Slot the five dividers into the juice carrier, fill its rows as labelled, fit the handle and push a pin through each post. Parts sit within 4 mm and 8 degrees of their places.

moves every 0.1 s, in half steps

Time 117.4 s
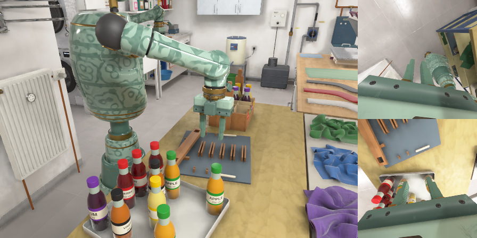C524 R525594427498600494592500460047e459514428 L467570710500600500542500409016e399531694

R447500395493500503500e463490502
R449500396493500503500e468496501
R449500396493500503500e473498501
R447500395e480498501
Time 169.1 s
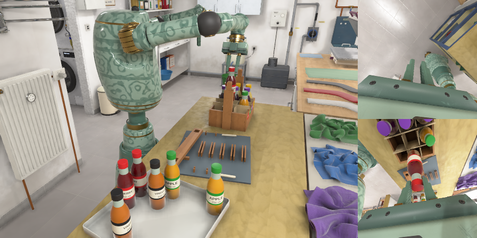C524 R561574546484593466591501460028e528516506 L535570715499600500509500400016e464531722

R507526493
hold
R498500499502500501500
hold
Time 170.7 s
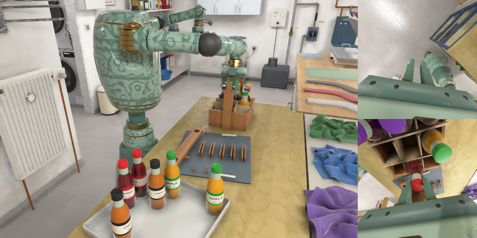C524 R561601544485593466592501460028e529534503 L534570715499600500509500400016e464531722

R498526499
R498510499
hold
hold
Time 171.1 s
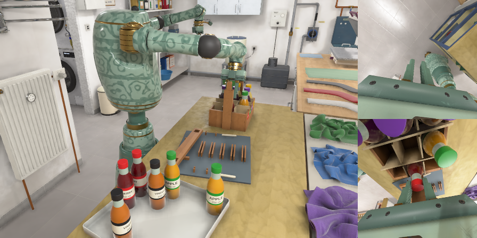C524 R561603544485593466592500460028e529537504 L534570715500600500509500400016e464531722

hold
R500498500
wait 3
R498500499500500500512
hold
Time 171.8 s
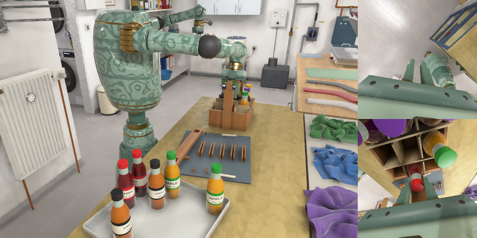C524 R561603544485593466592501460041e529536504 L534570715499600500509500400016e464531722

hold
hold
R500498500
R500480500
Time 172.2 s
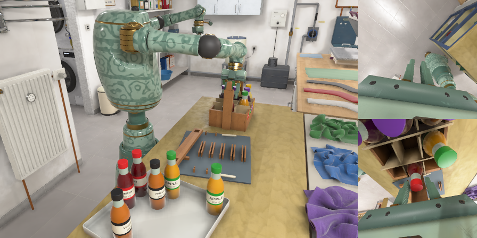C524 R561603544485593466592501460040e529537504 L534570715499600500509500400016e464531722

R498456499
R493430486
R485414468
R472428441
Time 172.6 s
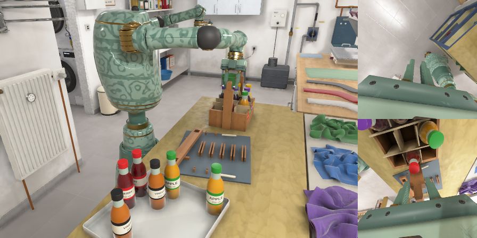C524 R559588539485593466592500460040e528528500 L534570715499600500509500400016e464531722

R463460415
R456484396
R454494392499500502507
R452500391e436502409
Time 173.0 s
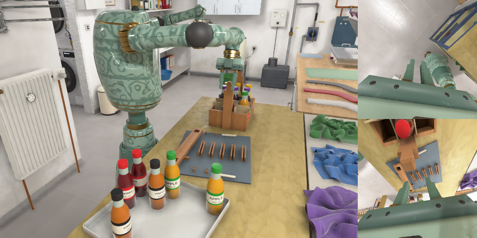C524 R551585519485593466592500461048e518523481 L534570715499600500509500400016e464531722

R452500391
R452500391
R454500392
R452500391
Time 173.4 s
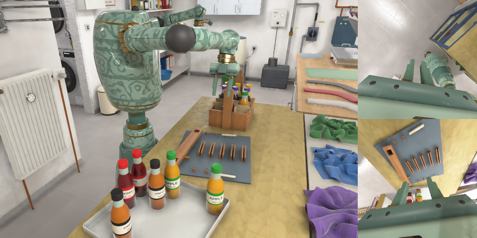C524 R541585497485593466592500461047e503524464 L534570715500600500509500400016e464531722

R452500391
R452500391
R452500391
R454500392
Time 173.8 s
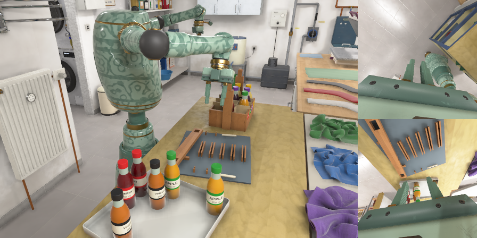C524 R533585477485593467592500461047e483526453 L534570715500600500509500400016e464531722

R454500392
R458502390
R462504388
R471508385
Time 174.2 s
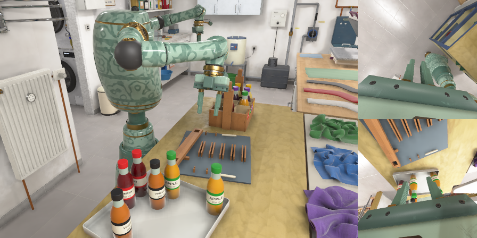C524 R524586452486593467592500461047e465532448 L534570715500600500509500400016e464531722

R479510383
R489512382
R497516382
R504518382
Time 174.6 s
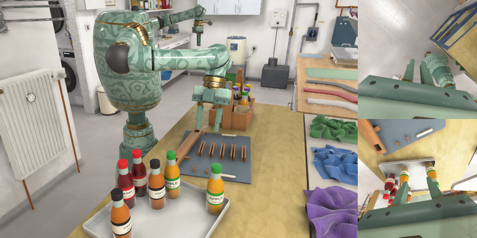C524 R523589429486593467592500460047e458535447 L534570715500600500509500400016e464531722

R510520384
R513520386
R514518389
R512514407
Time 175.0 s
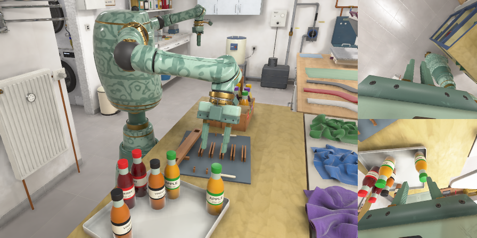C524 R526593406486593467592500460047e464533448 L534570715500600500509500400016e464531722

R509510429
R505506460
R501502484
hold
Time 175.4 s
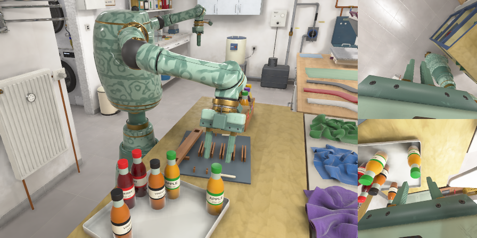C524 R527594399486593467592500460047e470532449 L534570715500600500509500400016e464531722

hold
R498516499
R498534499
R498544499
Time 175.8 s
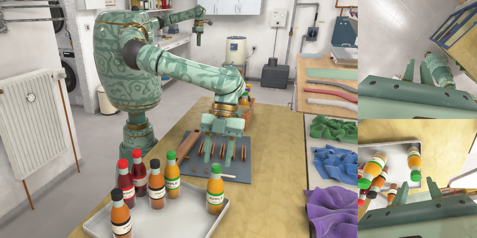C524 R526599399486593466592499460047e470532449 L534570715500600500509500400016e464531722

R500544500
R499532502
R499518502
hold
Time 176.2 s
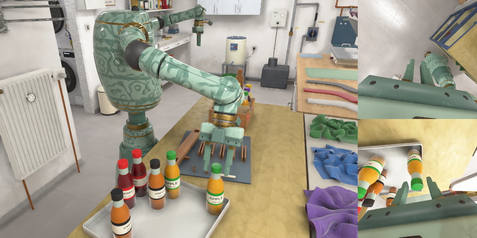C524 R526605399486593466592499460047e472533449 L534570715500600500509500400016e465531722

hold
hold
R500500500500500500460
R500500500500500500460
R500500500500500500461
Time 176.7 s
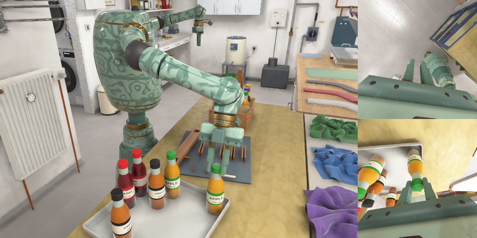C524 R526605399486593466592499460028e472533449 L534570715500600500509500400016e464531722

hold
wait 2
R500474500
R499450504
R503434528500500500500
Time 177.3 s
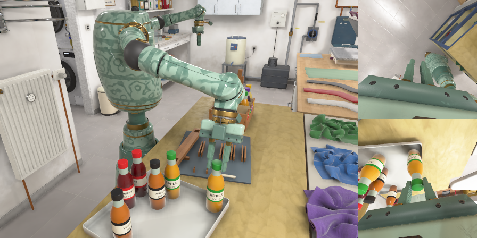C524 R526600399486593467592500460028e471533449 L535570714499600500509500400016e465531722

R506430557
R510446586
R512468604
R514482613
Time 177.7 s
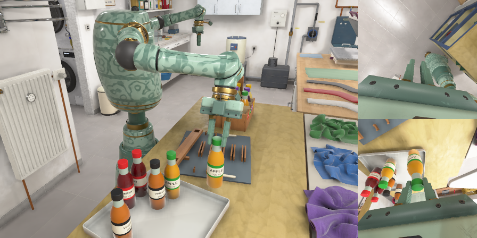C524 R528590415486593466592500461028e465532448 L534570715499600500509500400016e464531722

R513484614
R513482617
R512482619
R512484616
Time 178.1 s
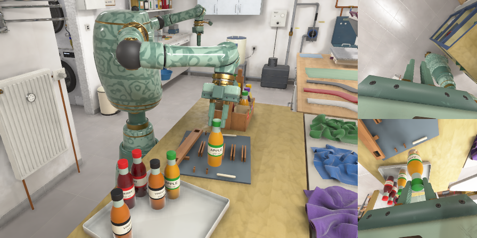C524 R530587438485593466592500461028e466532448 L534570715499600500509500400016e465531722

R512484616
R512482616
R512482616501500498500e552480513 Le499500502
R513482617
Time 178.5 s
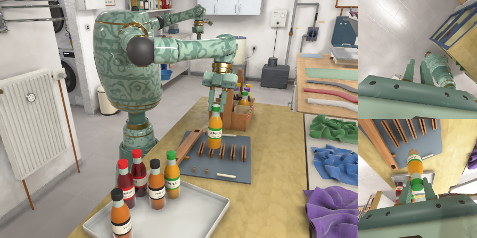C524 R532584459485593466592500461028e475529450 L534570715499600500509500400016e464531722

R512482616
R511484618
R511482618
R511482618
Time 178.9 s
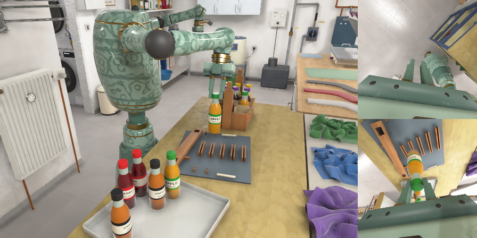C524 R535581485485593466592500460028e489526455 L534570715499600500509500400016e465531722

R512482616
R511484618e582482554
R511482618e580478563
R510482615e578480574
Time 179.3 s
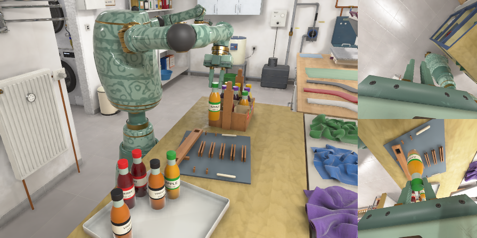C524 R537578509485593466592500460028e505522467 L534570715499600500509500400016e465531722

R512482616e573484578
R509484616
R509482616
R509482616
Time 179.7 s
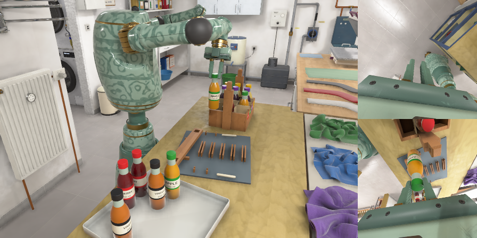C524 R539575532485593466592500460028e520520484 L534570715499600500509500400016e465531722

R512482616
R516484614
R526484606
R555486575
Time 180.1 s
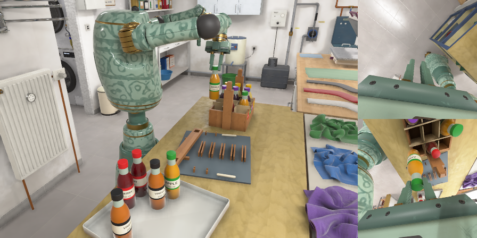C524 R542572552485593466592501460028e528518505 L534570715499600500509500400016e465531722

R585490538e514490565
R602498503
R600508483
R569520483
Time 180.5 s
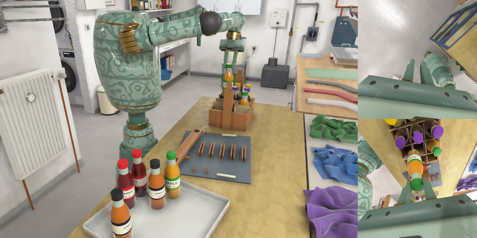C524 R562572558484593466592501460028e531517516 L535570715499600500509500400016e465531722

R533532491
R509524497500498500500
hold
hold
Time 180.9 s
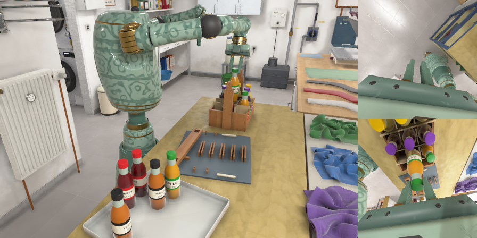C524 R567577557485593466592501461028e531520518 L534570715499600500509500400016e465531722

hold
hold
hold
R497496501
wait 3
R498510499
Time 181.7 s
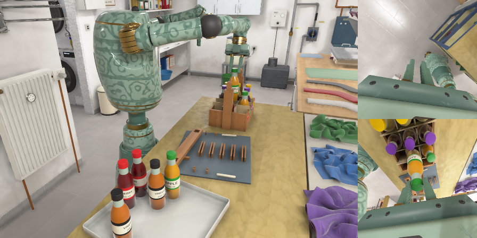C524 R566576557485593466592501461028e531520518 L534570715499600500509500400016e465531722

R498524499
R498536499
R498542499
R497558501
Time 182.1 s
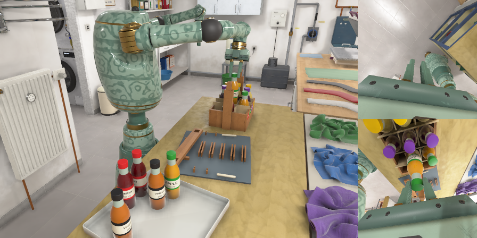C524 R566584557485593466592501461028e532524517 L534570715499600500509500400016e465531722

R497572501
R497576501
R500570500e500554507
R497550501
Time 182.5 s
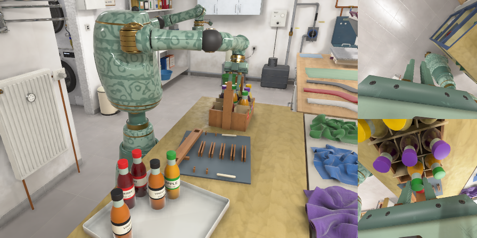C524 R566599557485593466592501461028e532535518 L535570715499600500509500400016e465531722

R497530501
R498512499
hold
hold
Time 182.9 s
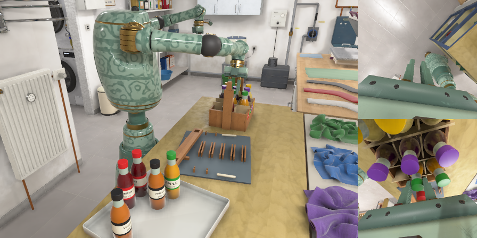C524 R566603557485593466592501461028e532538518 L534570715500600500509500400016e465531722

R500498500
R500500500500502500512
hold
R498500499500500500500
hold
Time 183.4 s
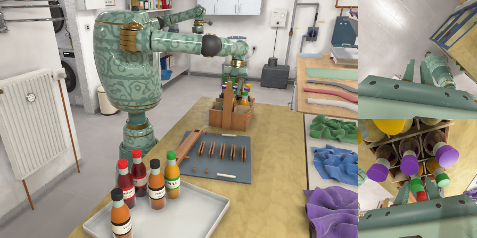C524 R566604557484593466592501460040e532538519 L534570715499600500509500400016e465531722

R498496499
R500476500
R494454498
R468444493502506497500
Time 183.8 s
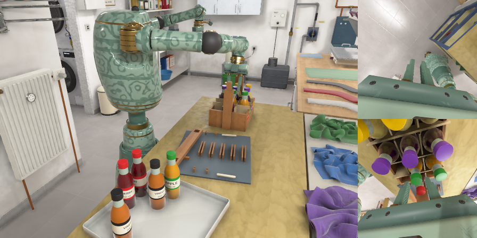C524 R565598557485593466592501460040e532535518 L534570715499600500509500400016e465531722

R438448485503514495500
R412468473506516494500
R400490462506516494500
R406500442505518496500
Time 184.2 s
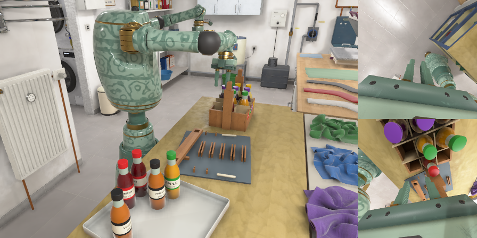C524 R548592550486595472587498451040e529533502 L534570715499600500509500400016e465531722

R421502423505518496507e454522395
R440502407507516497500e442520389
R451502397505516496500
R458502393505516496500
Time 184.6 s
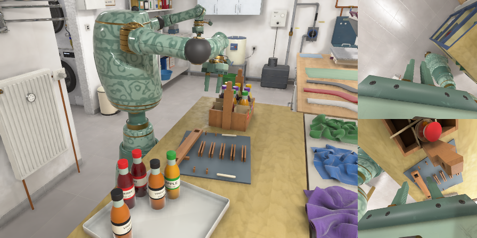C524 R537592534486596477581497442047e518536480 L534570715499600500509500400016e465531722

R461502392505516496500
R459502391505516496500
R458502393503514495500
R458500393503514495500
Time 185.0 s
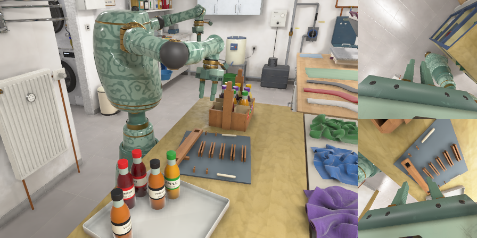C524 R528593509488598482574497433047e497535460 L534570715500600500509500400016e465531722

R460500394503514495500
R462500395505514496500
R459502396505514496500
R460502394503516495500
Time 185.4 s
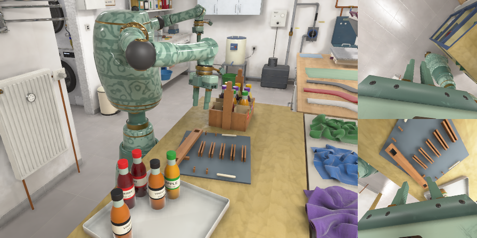C524 R520593487490599488566497425047e473533449 L534570715500600500509500400016e465531722

R460500394503516495500
R460500394503514495500
R459500396505514496500
R460500394505514496500
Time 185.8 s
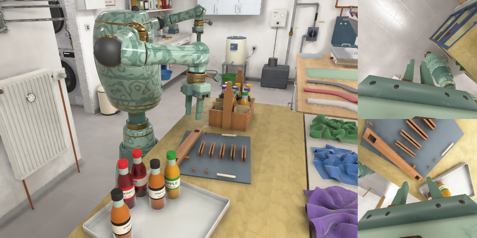C524 R512593466493599492557498418047e450529447 L534570715500600500509500400016e465531722

R462500395503514495500e427494509
R462502395503514495500e436500510
R461502397503516495500e445500511
R460500394503516495500e455498511
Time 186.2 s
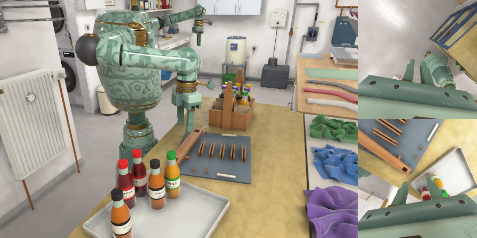C524 R504594444496600496548499412047e436528449 L534570715500600500509500400016e465531722

R460500394503514495500e467498509
R462500398503514495500e482500505
R463502403503514495500e488500504
R471500421502512497500e497502501
